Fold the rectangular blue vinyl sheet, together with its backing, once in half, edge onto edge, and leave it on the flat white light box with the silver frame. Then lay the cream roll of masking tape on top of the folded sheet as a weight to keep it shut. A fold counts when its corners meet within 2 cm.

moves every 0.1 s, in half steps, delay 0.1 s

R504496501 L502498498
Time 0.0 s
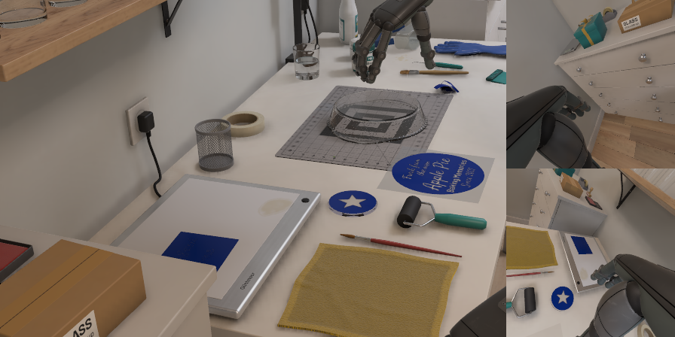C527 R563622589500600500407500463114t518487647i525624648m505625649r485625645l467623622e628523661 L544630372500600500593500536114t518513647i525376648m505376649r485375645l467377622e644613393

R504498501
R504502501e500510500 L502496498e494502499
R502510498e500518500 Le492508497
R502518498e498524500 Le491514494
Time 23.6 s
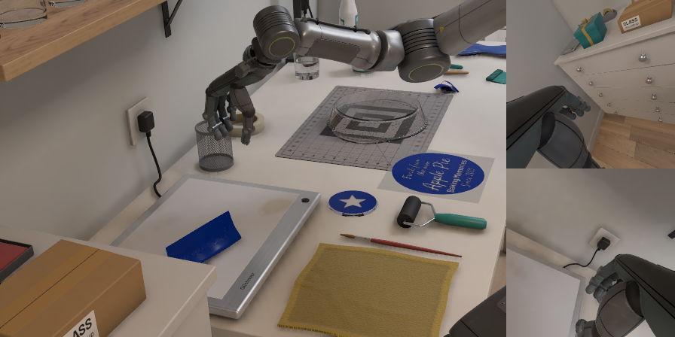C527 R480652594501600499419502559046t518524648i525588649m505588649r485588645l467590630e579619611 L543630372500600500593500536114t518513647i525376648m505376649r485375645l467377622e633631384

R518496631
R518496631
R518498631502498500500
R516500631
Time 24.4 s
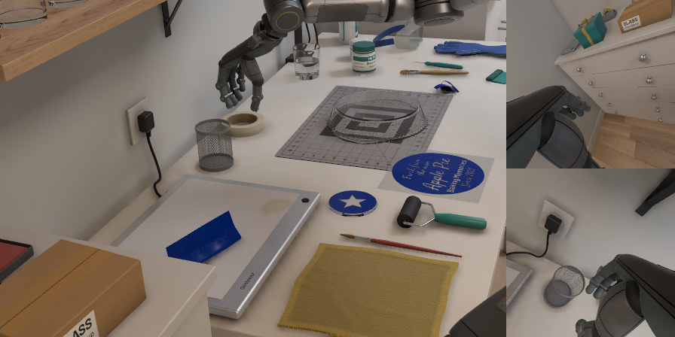C527 R485654642501600499417501556046t518524648i525588649m505588649r485588645l467590630e594599638 L544630372500600500593500536114t518513647i525376648m505376649r485375645l467377622e633630384

R516546620502498502500
R517552614
R516556610
R514552598
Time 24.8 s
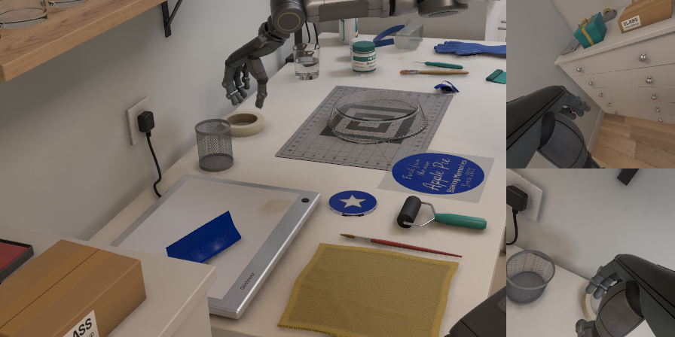C527 R487661660501600499417501556046t518524648i525588649m505588649r485588645l467590630e595598639 L543630372500600500593500536114t518513647i525376648m505376649r485375645l467377622e633630384

R513544579
R509530552
R508514526
hold
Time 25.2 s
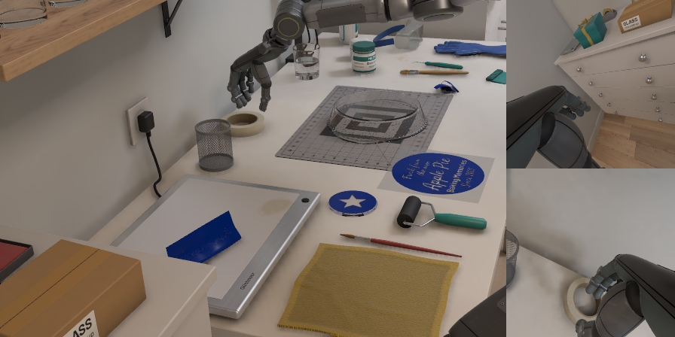C527 R489670676500600499417501556046t518524648i525588649m505588649r485588645l467591630e591599636 L543630372500600500593500536114t518513647i525376648m505376649r485375645l467377622e633630384

hold
hold
hold
hold
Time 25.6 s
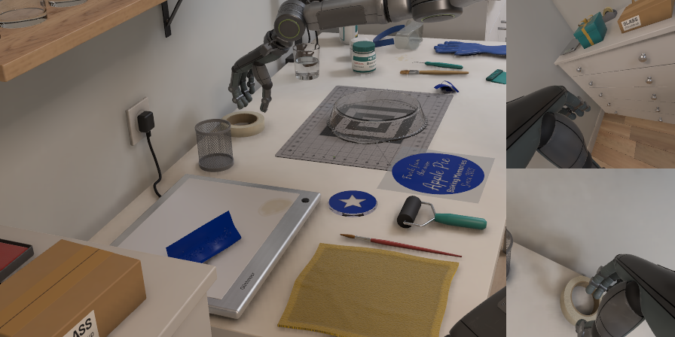C527 R489670677500600500417500556046t518524648i525588649m505588649r485588645l467591630e592599636 L544630372500600500593500536114t518513647i525376648m505376649r485375645l467377622e633630384

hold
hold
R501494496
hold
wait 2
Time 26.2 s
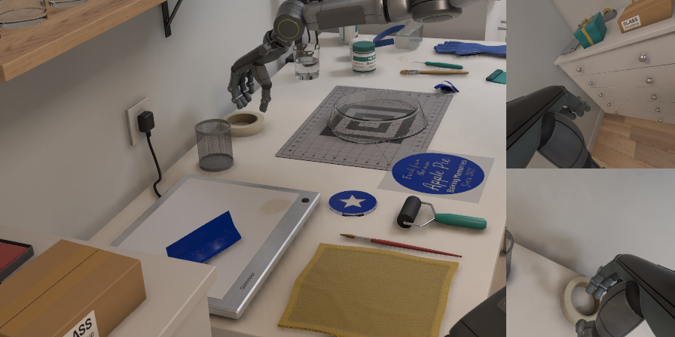C527 R489670677500600500417500556046t518524648i525588649m505588649r485588645l467590630e591599636 L543630372500600500593500536114t518513647i525376648m505376649r485375645l467377622e633630384

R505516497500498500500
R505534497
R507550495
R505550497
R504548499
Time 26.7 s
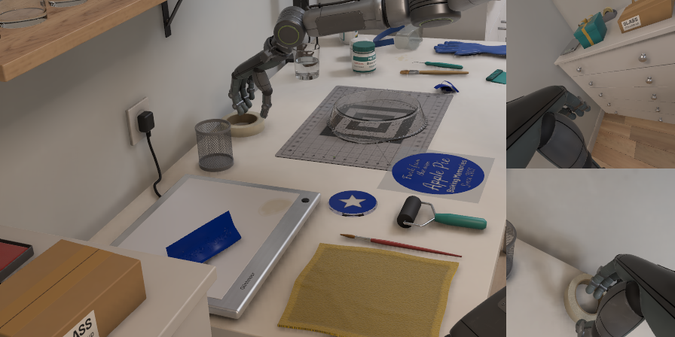C527 R489675676500600499416500555046t518524648i525588649m505588649r485588645l467591630e590602634 L544630372500600500593500536114t518513647i525376648m505376649r485375645l467377622e633630384

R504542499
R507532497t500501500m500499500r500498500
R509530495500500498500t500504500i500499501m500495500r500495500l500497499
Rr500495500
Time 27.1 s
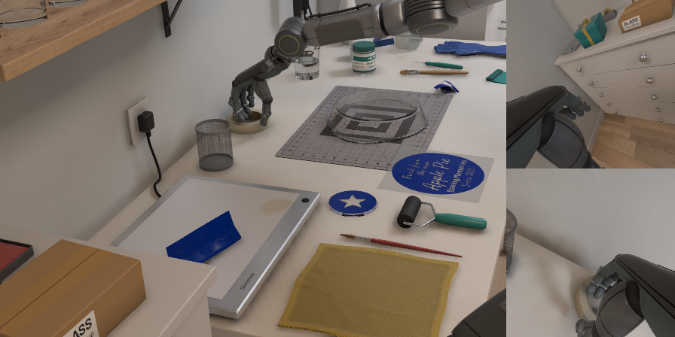C527 R488679677498600500416498555044t518524648i525585647m505588649r485588645l467591630e587604631 L544630372500600500593500536114t518513647i525376648m505376649r485375645l467377622e633630384

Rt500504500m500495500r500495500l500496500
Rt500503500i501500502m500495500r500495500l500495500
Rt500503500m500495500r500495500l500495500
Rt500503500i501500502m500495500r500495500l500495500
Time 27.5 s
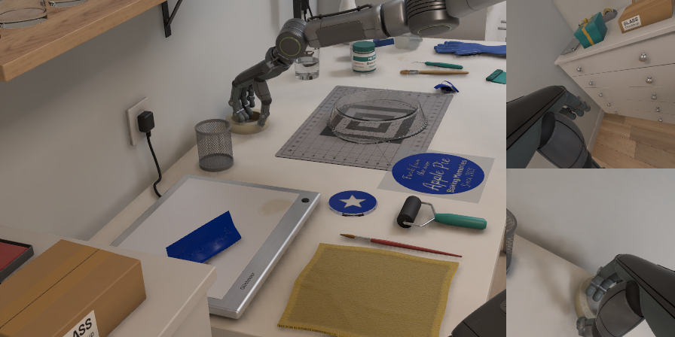C527 R488680677496600501417496555035t518529648i524582648m505581649r485581645l467585630e588604631 L544630372500600500593500536114t518513647i525376648m505376649r485375645l467377622e633630384

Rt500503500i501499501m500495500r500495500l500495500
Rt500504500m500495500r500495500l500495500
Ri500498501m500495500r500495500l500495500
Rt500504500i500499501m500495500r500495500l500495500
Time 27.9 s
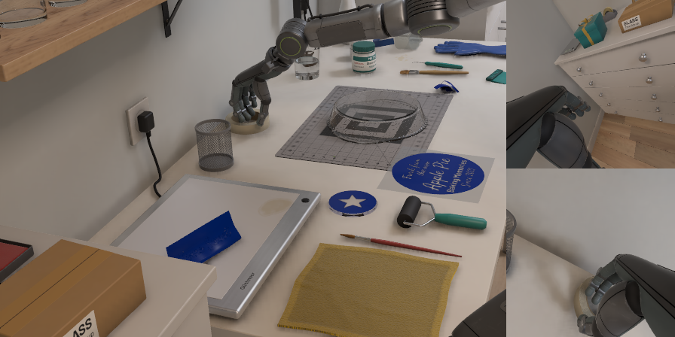C527 R488679677496600501417496555028t518533648i525582648m505575649r485575645l467579630e588604631 L544630372500600500593500536114t518513647i525376648m505376649r485375645l467377622e633630384

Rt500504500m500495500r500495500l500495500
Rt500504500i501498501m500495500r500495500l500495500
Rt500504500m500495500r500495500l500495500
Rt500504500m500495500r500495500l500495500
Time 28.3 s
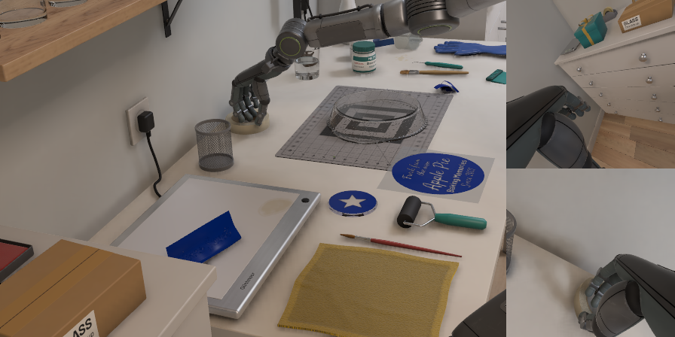C527 R488679677496600501417496555021t518537648i524581648m505569649r485569645l467573630e588604631 L544630372500600500593500536114t518513647i525376648m505376649r485375645l467377622e633630384

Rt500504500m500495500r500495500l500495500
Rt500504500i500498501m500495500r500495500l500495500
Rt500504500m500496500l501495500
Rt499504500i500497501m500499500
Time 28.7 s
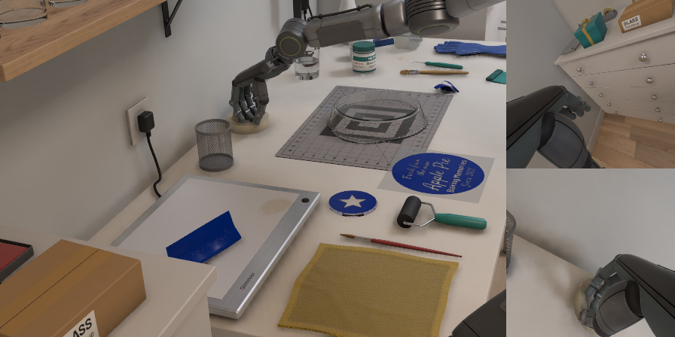C527 R488679677496600501417496555013t518541648i525581648m505563649r485563645l467567630e588604631 L544630372500600500593500536114t518513647i525376648m505376649r485375645l467377622e633630384

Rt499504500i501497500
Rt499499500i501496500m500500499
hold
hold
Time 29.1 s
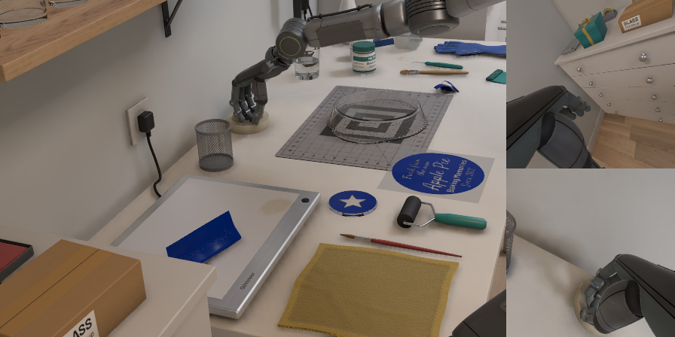C527 R488679677496600501417496555010t518544648i525580649m505563649r485561645l468564630e588604631 L544630372500600500593500536114t518513647i525376648m505376649r485375645l467377622e633630384

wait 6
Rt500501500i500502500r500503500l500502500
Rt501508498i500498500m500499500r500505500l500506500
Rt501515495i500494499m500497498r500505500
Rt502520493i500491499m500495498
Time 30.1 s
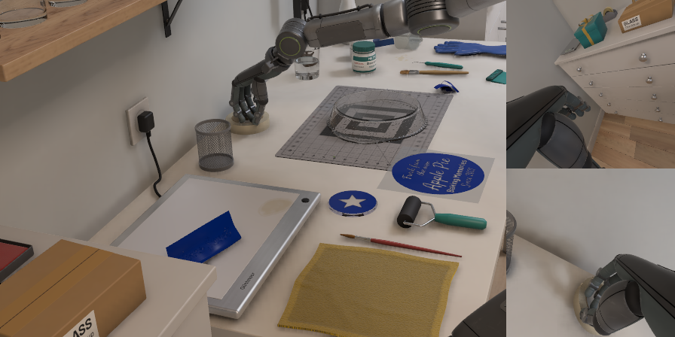C527 R488679677496600501417496555010t518543648i525580648m505563649r485565645l468567630e588604631 L544630372500600500593500536114t518513647i525376648m505376649r485375645l467377622e633630384

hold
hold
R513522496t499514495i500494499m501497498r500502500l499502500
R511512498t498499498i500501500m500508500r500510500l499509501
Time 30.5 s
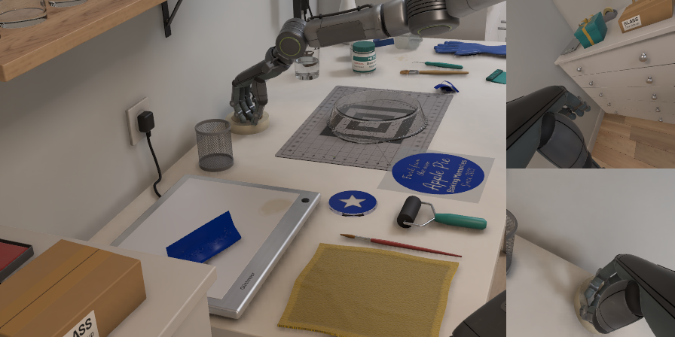C527 R488679676497600501417496555006t520547647i525577648m504563649r485567645l468569630e588604631 L544630372500600500593500536114t518513647i525376648m505376649r485375645l467377622e633630384

R511502498t498482501i500509502m500518500r500512500l500513501
R511490498t497476501i500512502m500522500r500517500l498517500
R511480498t498478502i500514503r500514500l500513499
R508472499t499489501i500513502l501508499 L504498499
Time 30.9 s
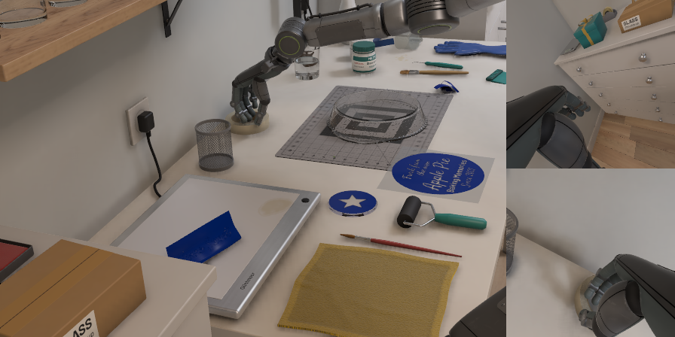C527 R489679676499600500416499555035t518530648i525583649m504583649r485582645l466585631e589604633 L543630372500600500593500536114t518513647i525376648m505376649r485375645l467377622e633630384

R504464499t500497500
R504462499i500499500m500501500l501501500
R503468496
R505474497
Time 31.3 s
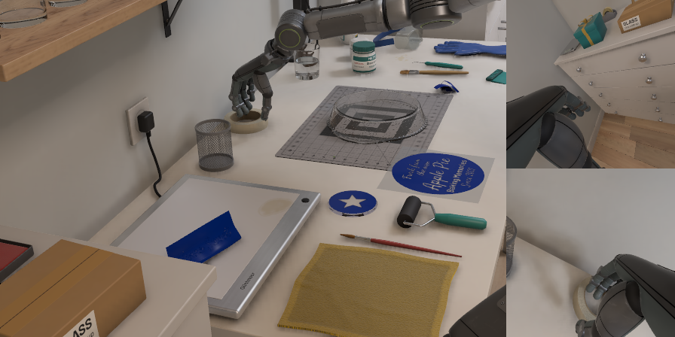C527 R489675676500600500416500555047t518524648i525591650m505587649r485588645l468590630e591602635 L544630372500600500593500536114t518513647i525376648m505376649r485375645l467377622e633630384

R502482498i500498499
hold
hold
hold
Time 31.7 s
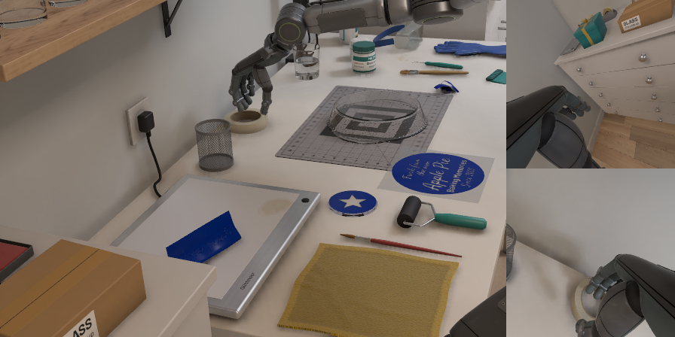C527 R489672676500600500416500555046t518524648i525587649m505588649r485589645l467590630e592600636 L544630372500600500593500536114t518513647i525376648m505376649r485375645l467377622e633630384

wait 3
R504496499
hold
hold
R510510514
R514524525
R516538527
R511544520
